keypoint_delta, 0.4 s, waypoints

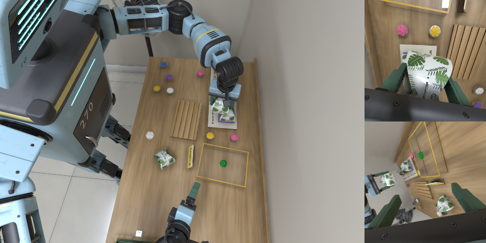R 13 750 107, 32 57 75, -21 82 -53, 100. L 141 751 479, 0 100 -1, -96 1 29, 70. Base. Camera 1735, -3 88 47, 100 3 0

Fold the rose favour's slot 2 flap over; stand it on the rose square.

R492498480500501500500501499 L527520595501499495495500509 B500500500
